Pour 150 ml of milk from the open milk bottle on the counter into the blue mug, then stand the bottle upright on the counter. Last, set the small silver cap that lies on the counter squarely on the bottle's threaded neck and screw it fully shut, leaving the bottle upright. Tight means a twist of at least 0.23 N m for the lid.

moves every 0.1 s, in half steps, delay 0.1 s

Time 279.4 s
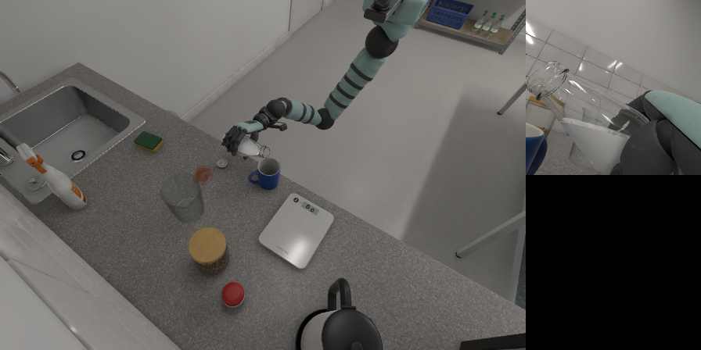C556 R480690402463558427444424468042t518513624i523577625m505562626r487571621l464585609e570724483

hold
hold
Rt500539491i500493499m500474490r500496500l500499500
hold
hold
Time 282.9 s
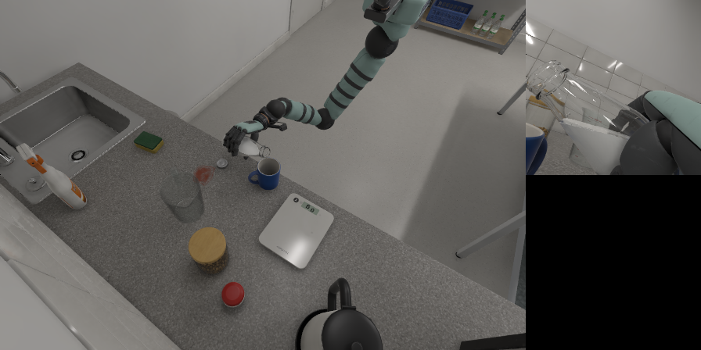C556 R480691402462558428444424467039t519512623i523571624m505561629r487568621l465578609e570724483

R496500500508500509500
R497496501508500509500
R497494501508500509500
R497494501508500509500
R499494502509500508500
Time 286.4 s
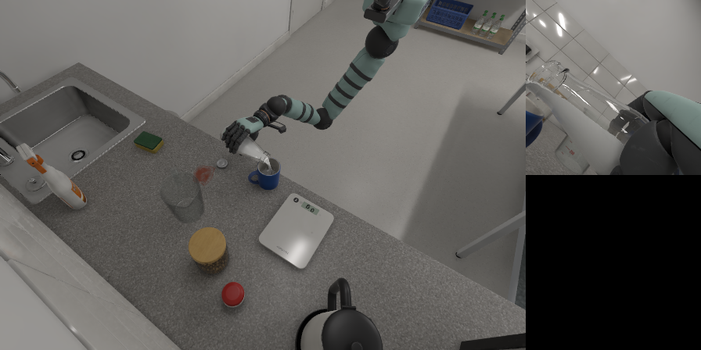C556 R478687403446560440465420451039t519512623i523571624m505561629r487568621l465578609e567723482

R500496500503500499500
hold
R500496500502500501500
R500496500503500502500
hold
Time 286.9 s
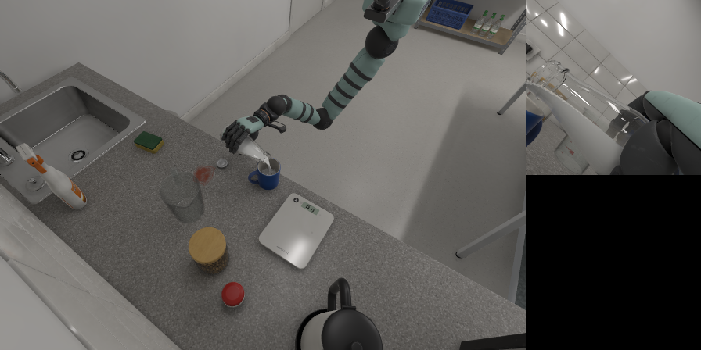C556 R478687403446560441466421449039t519512623i523571624m505561629r487568621l465578609e567723482

R500496500502500501500
R500496500
R500496500502500501500
hold
R500494500502500501500
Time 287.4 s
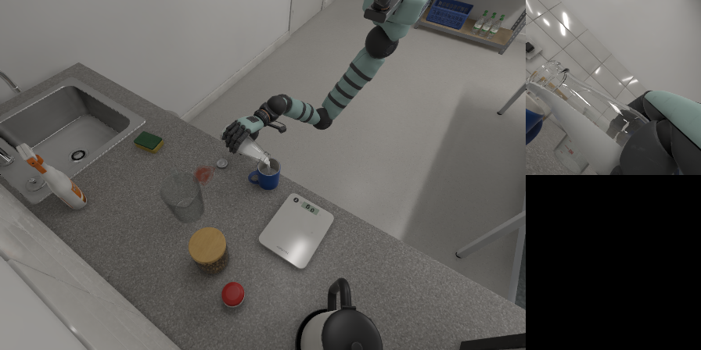C556 R478686403445560442467421449039t519512623i523571624m505561629r487568621l465578609e567723482

hold
R500496500502500501500
hold
R500502500496500495500
R500508500491500488500
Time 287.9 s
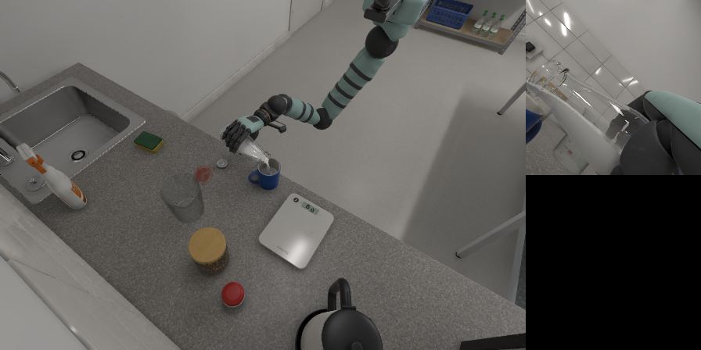C556 R478686403445560442467420449039t519512623i523571624m505561629r487568621l465578609e567723482

R500516500486500480500
R498518499481500473500
R501516498478500471500
R504508498478500474500
R504504498482500478500
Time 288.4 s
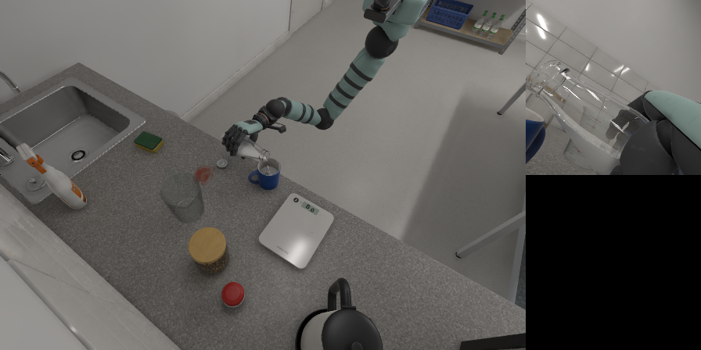C556 R479691402459559430449422464039t519512623i523571624m505561629r487568621l465578609e569724483

R502498497488500484500
hold
hold
hold
hold
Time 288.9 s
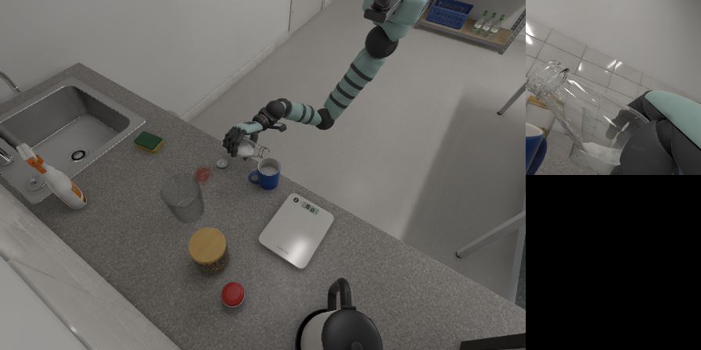C556 R479691402463558427443424468039t519512623i523571624m505561629r487568621l465578609e570724483

R500498500
hold
hold
hold
hold
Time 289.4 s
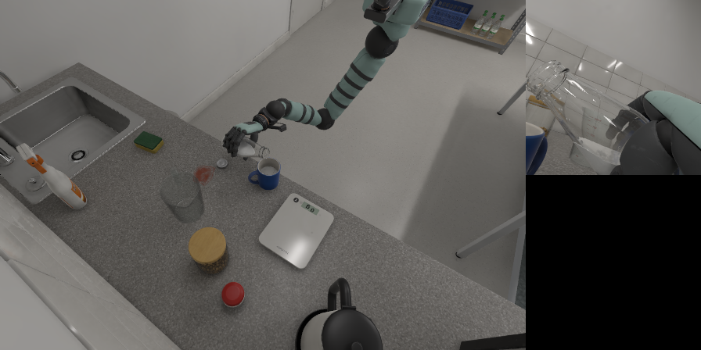C556 R479691402463558427443424468039t519512623i523571624m505561629r487568621l465578609e570724483

R500498500501500498500
hold
hold
hold
hold
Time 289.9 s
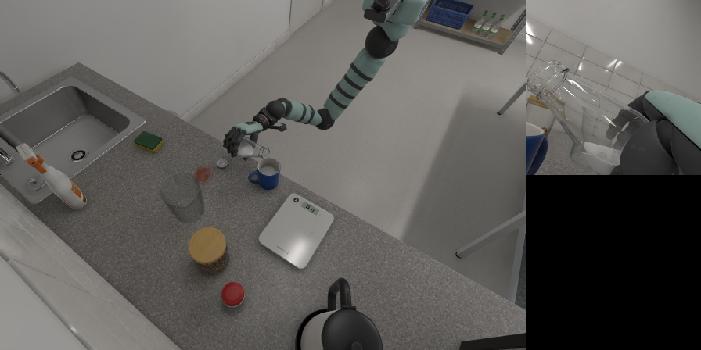C556 R479691402463558427443424468039t519512623i523571624m505561629r487568621l465578609e570724483

hold
hold
hold
hold
hold
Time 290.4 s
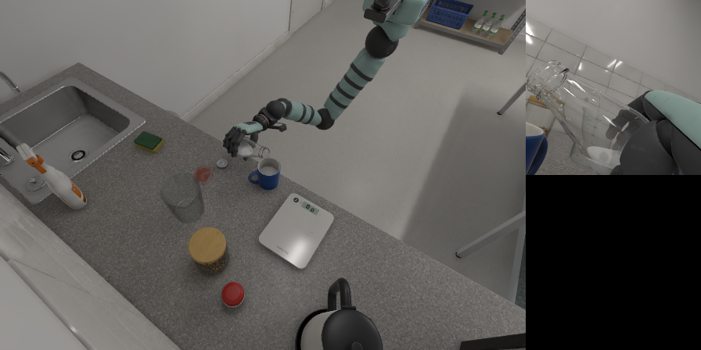C556 R479691402463558427443424468039t519512623i523571624m505561629r487568621l465578609e570724483

hold
R497494501499500497500
R495492504496500495500
R492486507493500489500
R489482507488500484500
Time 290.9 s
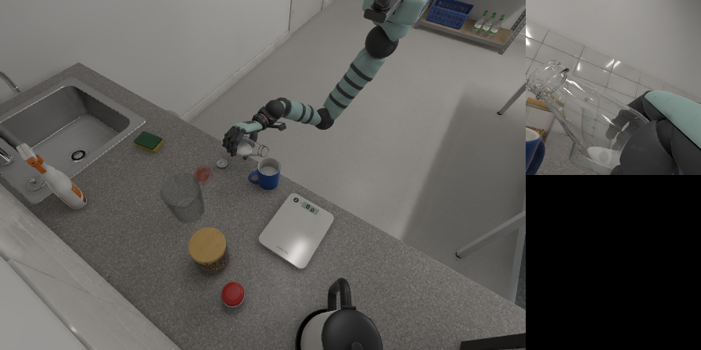C556 R479690402466557425439426471039t519512623i523571624m505561629r487568621l465578609e568724483

R484476512484500479500
R482474515480500475500
R479474516478500474500
R475476516478502474500
R469482517478506474500
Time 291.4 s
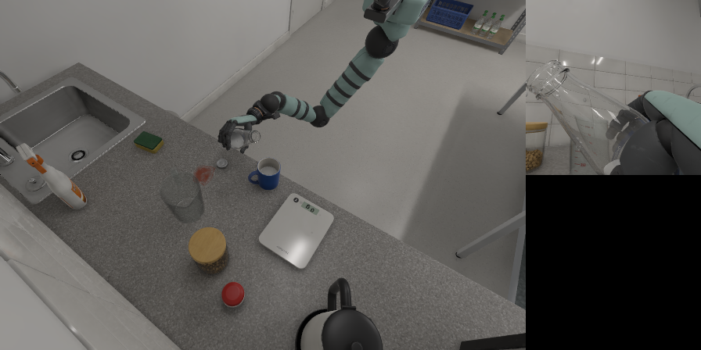C556 R473683406479546414422439487039t519512623i523571624m505561629r487568621l465578609e563721484

R464488518477508475500
R457494519476510477500
R451500520476512477500
R450502519478514478500
R448504518478514478500
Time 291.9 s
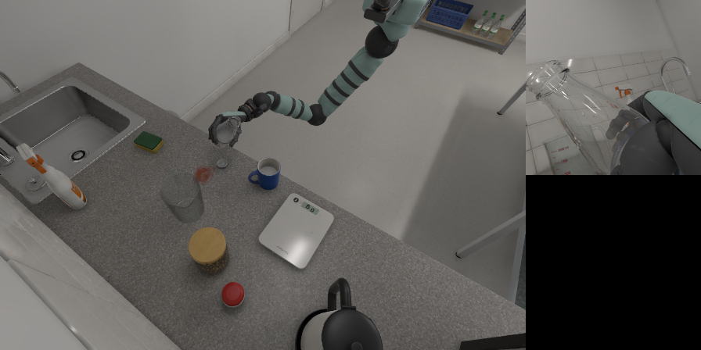C556 R462682411478532408411455506039t519512623i523571624m505561629r487568621l465578609e560720485

R448504518477514480500
R447504520477516480500
R447506520478516478500
R448506518478516478500
R448504518477516480500
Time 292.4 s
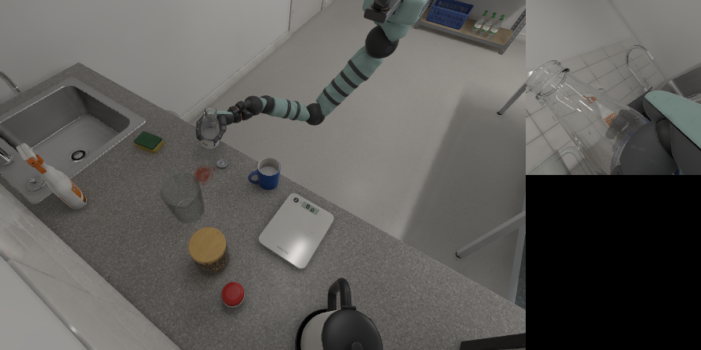C556 R446683417469514406406481528039t519512623i523571624m505561629r487568621l465578609e557718483

R452506516479514481500
R462522513484510484500
R474538508490508490500
R488544505
R497538501
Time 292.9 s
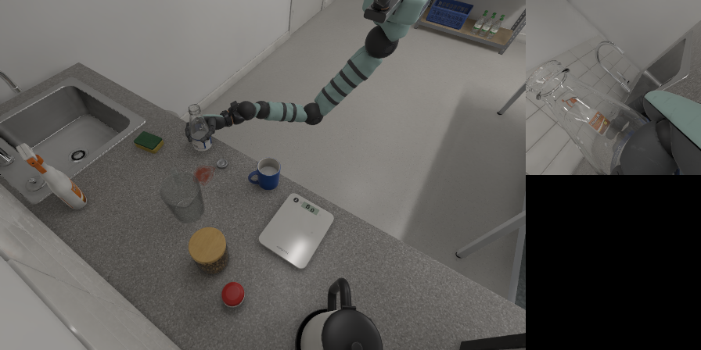C556 R438691419463506407407494536039t519512623i523571624m505561629r487568621l465578609e556717482

R500526500
R500516500
R498506499
R498500499501500498500
hold
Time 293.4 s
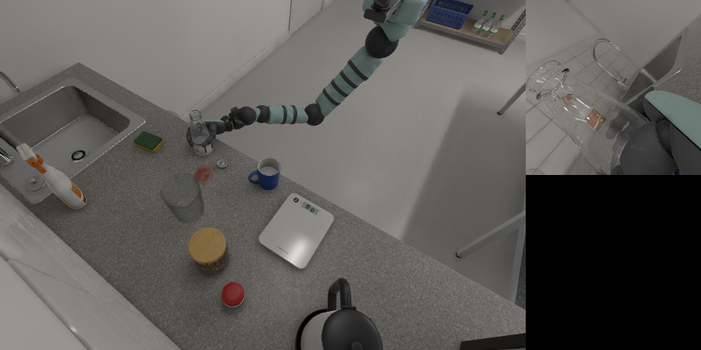C556 R438695419463506407407494537039t519512623i523571624m505561629r487568621l465578609e557717483

hold
R501502498500500500500t499521497i500496499m500487496r500498500l500499500
Rt499500500i500499500m500499500r500499500l500500501
Rt500499500i500501500m500500499r500501500l500501500
Rm500499499
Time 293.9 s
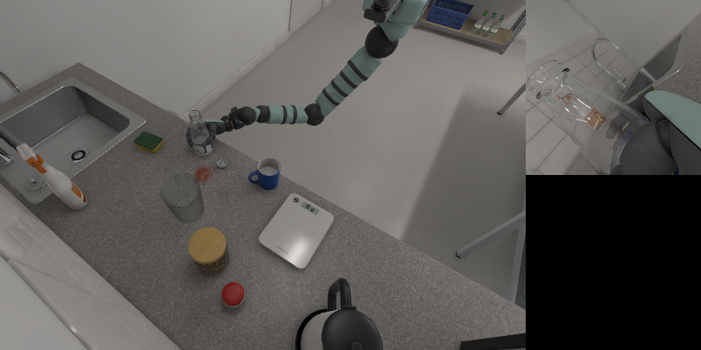C556 R438695419463506407407494536044t520510623i523573624m505564629r487568622l465580610e557717483

Rt499500500i500501500m500499500r500501500l500501500
Rt499500500m500500499r500501500
Rt499496500i500504500m500503499r499506500l499503500
Rt497493500i501510501m500507497r499512500l498508500
Rt495489501i501516501m500513497r499512500l498510499
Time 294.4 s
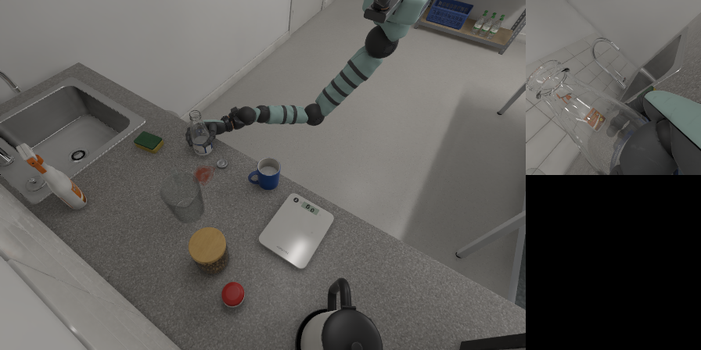C556 R438695419463506407407494537057t518503623i524581625m505569627r486578622l463588609e557717483

Rt496490501i501514501m500513498r499513500l498508498
Rt498492500i501510500m500516499r499512500l498509496
Rt500493500i501508500m500518500r499512500l498508496
Rt500493499i501509500m500518500r499511500l498507496
Rt500495499i501509500m500515500r499510500l499506497
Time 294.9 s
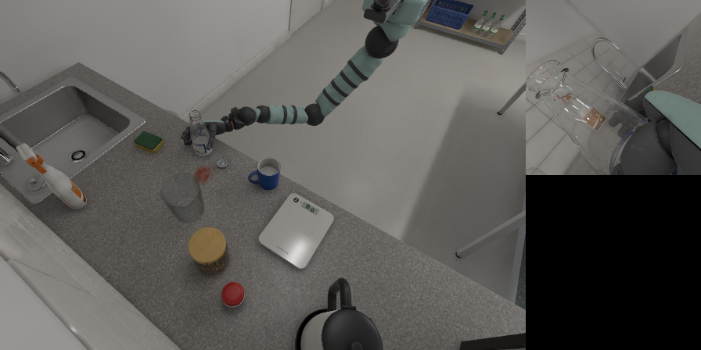C556 R438695419463506407407494537092t515490624i525599625m505594626r485596622l462596606e557717483

Rt500497499i501506499m500512499r499511500l499506497
Ri500503499
Rm500504500
Ri500501500
Rt500501500i500501500
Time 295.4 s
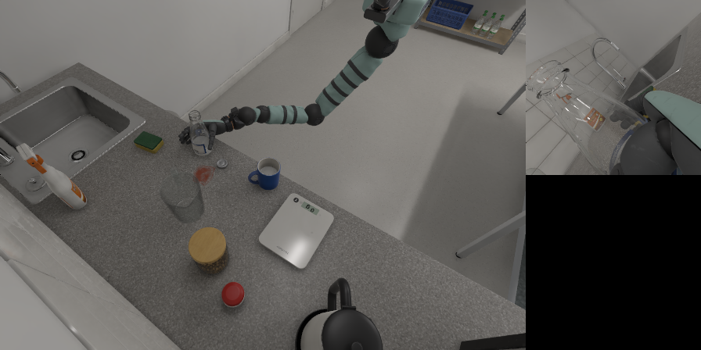C556 R438695419463506407407494537096t515487623i526605624m505607625r484607622l460602603e557717483

hold
hold
hold
hold
hold
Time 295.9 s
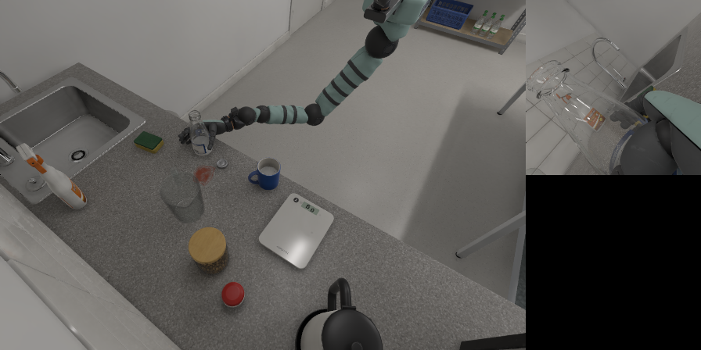C556 R438695419463506407407494537096t515488623i526606624m505607625r484607622l460602603e557717483

R501498505
R505494512
R508488526
R515482541
R523474560
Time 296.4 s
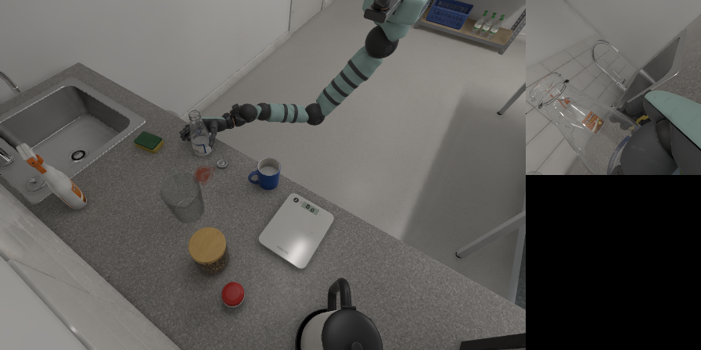C556 R440692425463506407407494537096t515488623i526606624m505607625r484607622l460602603e559719485

R531468574
R542470580497500501500
R553484577494500499500
R560500565493500496500
R555508548491498495500
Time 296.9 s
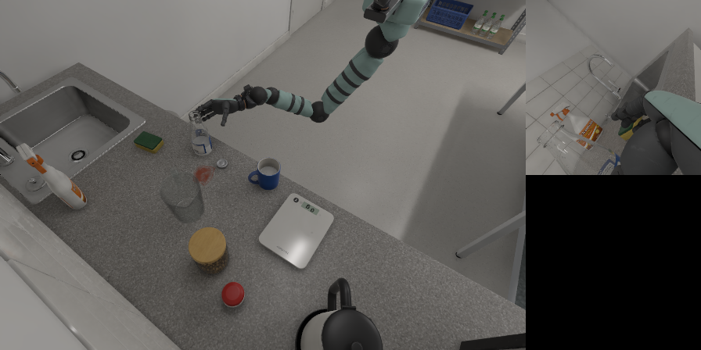C556 R453687445462504407407497538096t515488623i526606624m505607625r484607622l460602603e568724495

R542510531492498498500
R527508518494500499500
R516504509
hold
hold
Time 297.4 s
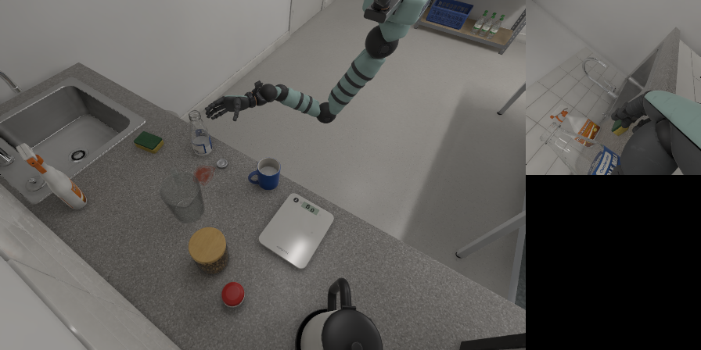C556 R460689450463500407407500537096t515488623i526606624m505607625r484607622l460602603e575727497

hold
hold
hold
hold
hold
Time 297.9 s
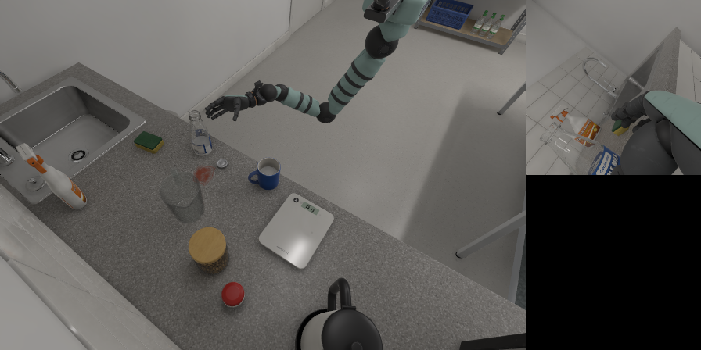C556 R460689450463500407407500537096t515488623i526606624m505607625r484607622l460602603e574727497

hold
hold
hold
hold
hold
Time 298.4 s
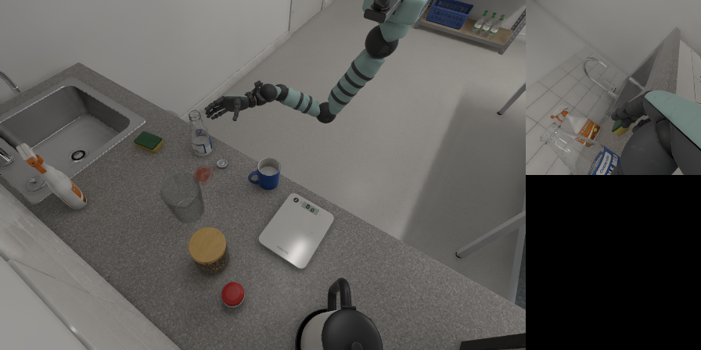C556 R460689450463500407407500537096t515488623i526606624m505607625r484607622l460602603e574727497

hold
hold
hold
hold
hold
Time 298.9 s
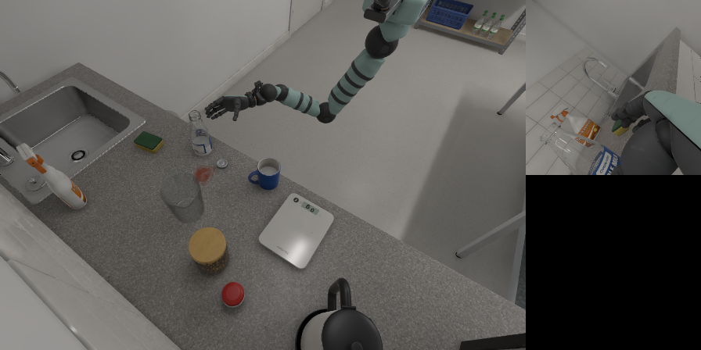C556 R460689450463500407407500537096t515488623i526606624m505607625r484607622l460602603e574727497

hold
hold
hold
hold
R500494500e499494502
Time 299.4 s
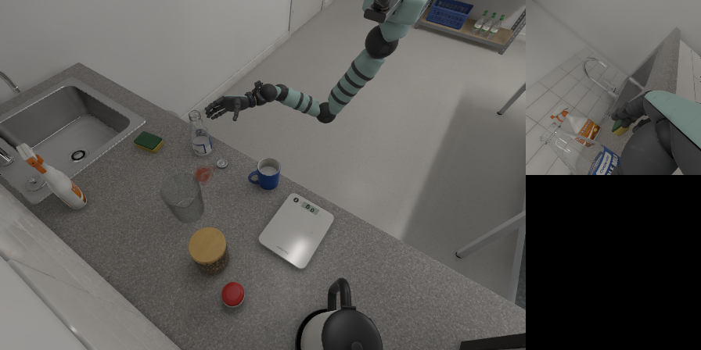C556 R460689450463500407407500537096t515488623i526606624m505607625r484607622l460602603e574727497

R500484500e499484502
R500474500e500474500
R500466500e500464500
R500460500e500458500
R500454500e497456501
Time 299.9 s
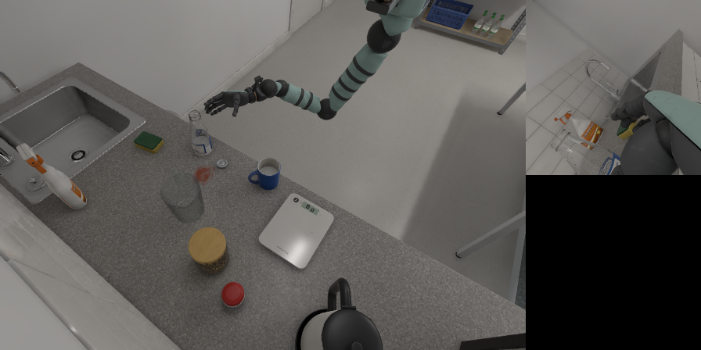C556 R460681450463500407407500537096t515488623i526606624m505607625r484607622l460602603e574719497

R500450500e495456501
R500450500e495458501
R500456500e497460501
R500464500e502460501
R500464500e502460501
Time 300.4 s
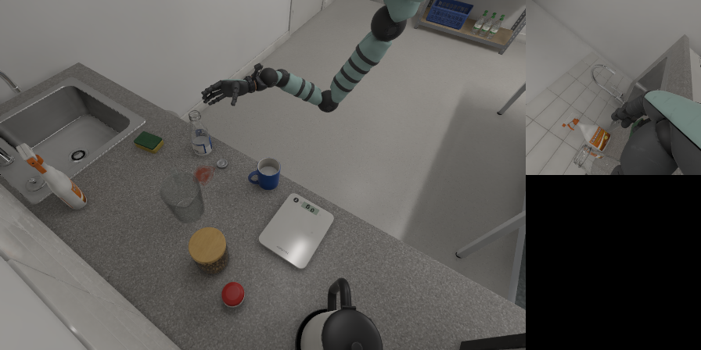C556 R459668450463500407407500537096t515488623i526606624m505607625r484607622l460602603e573708497

R500460500e500460500
R500460500e500460500
R500458500e500460500
R500460500e500460500
R500462500e502460501
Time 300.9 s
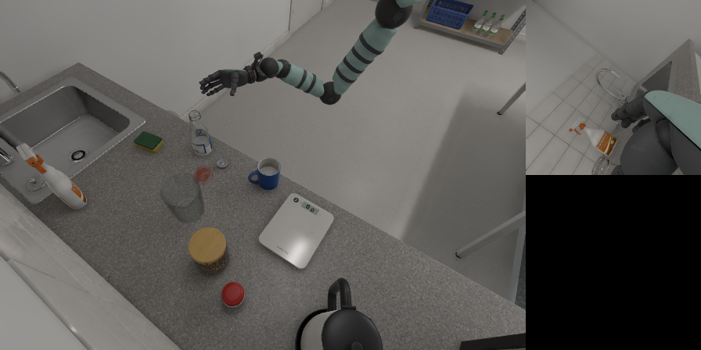C556 R459655450463500407407500537096t515488623i526606624m505607625r484607622l460602603e573697497

R500462500e500460500
R500462500e500460500
R500458500e500460500
R500460500e500460500
R500460500e500460500
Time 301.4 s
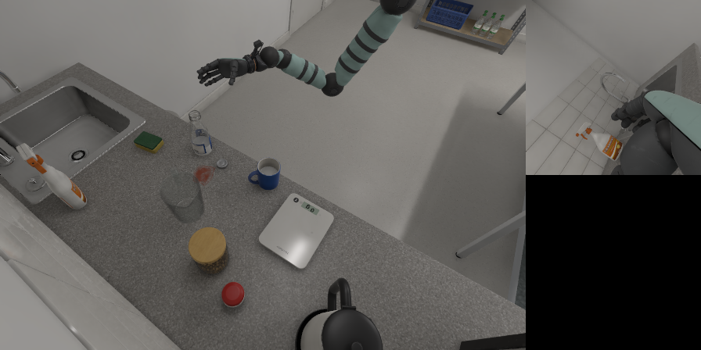C556 R459646450463500407407500537096t515488623i526606624m505607625r484607622l460602603e573686497

R500460500e500460500
R500460500e500460500
R500462500e502460501
R500460500e500458500
R500460500e500458500
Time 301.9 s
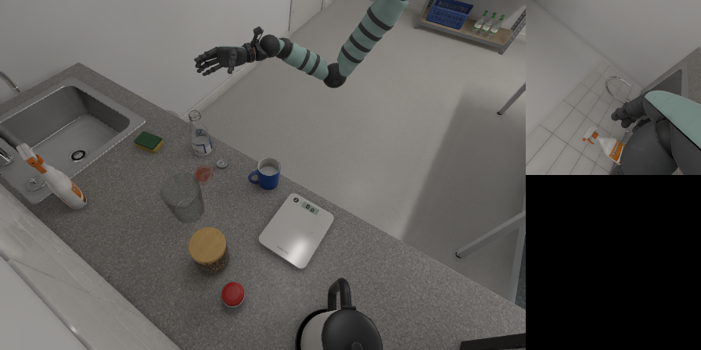C556 R459634450463500407407500537096t515488623i526606624m505607625r484607622l460602603e574674497

R500458500e500458500
R500458500e500458500
R500462500e502460501
R500470500e504462500
R500480500e504470500
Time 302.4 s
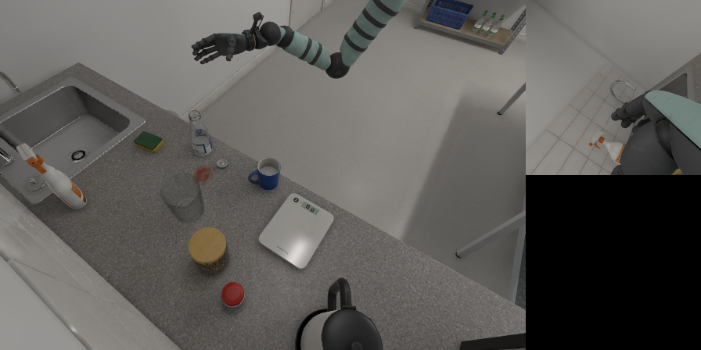C556 R459624450463500407407500537096t515488623i526606624m505607625r484607622l460602603e574663497

R500488500e503484499
hold
hold
hold
hold
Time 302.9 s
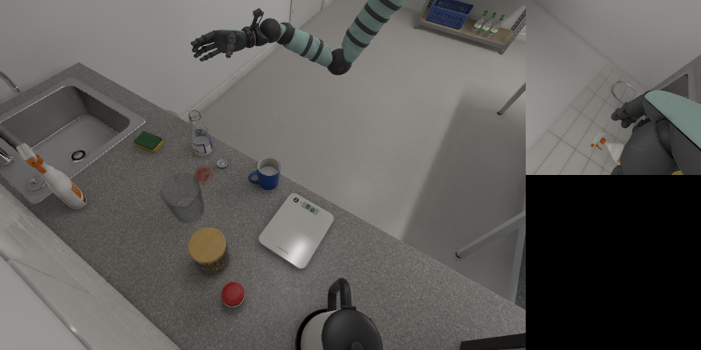C556 R459623450463500407407500537096t515488623i526606624m505607625r484607622l460602603e574661497

hold
hold
Rr501492501l501498501
Rr504459494l505476507
Rr505437467l511447495
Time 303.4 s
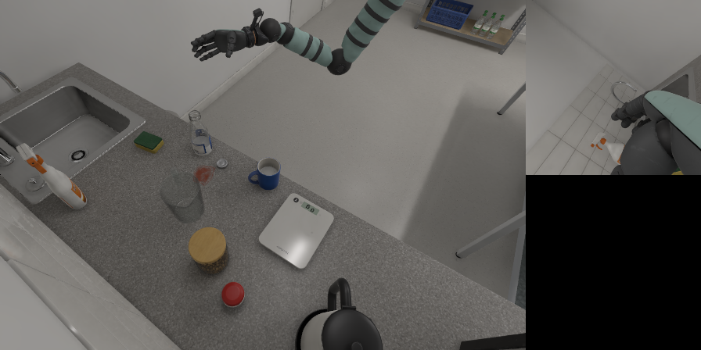C556 R459622450463500407407500537096t515488623i526606624m505607625r485590623l462594607e574661497

Rr503450448l512441467
Rr501478457l507464454
Rl501491467
Rr500499493l499502486
Rr500501495l500501494
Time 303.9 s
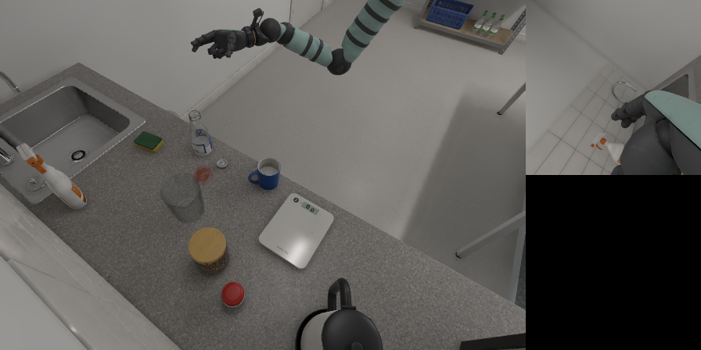C556 R459622450463500407407500537096t515488623i526606624m505607625r489539569l473537563e574661497

Rr500501497
hold
hold
hold
hold
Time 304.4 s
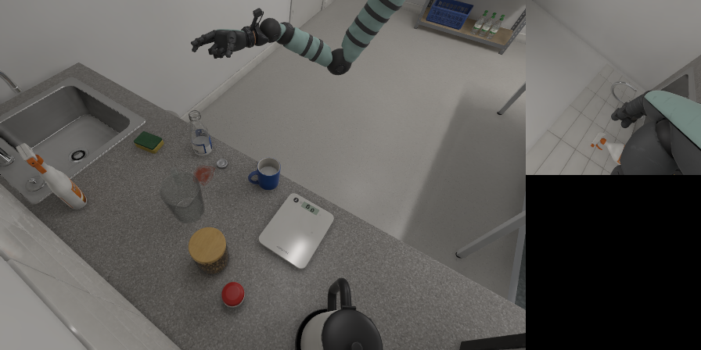C556 R459622450463500407407500537096t515488623i526606624m505607625r489540566l473537560e574661497

hold
hold
hold
hold
hold
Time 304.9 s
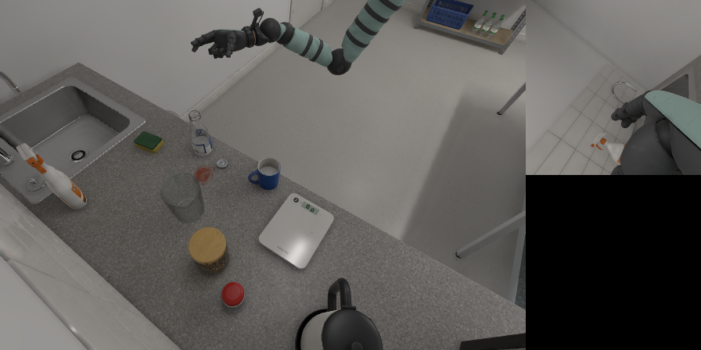C556 R459622450463500407407500537096t515488623i526606624m505607625r489540566l473537560e574661497

hold
hold
hold
hold
hold
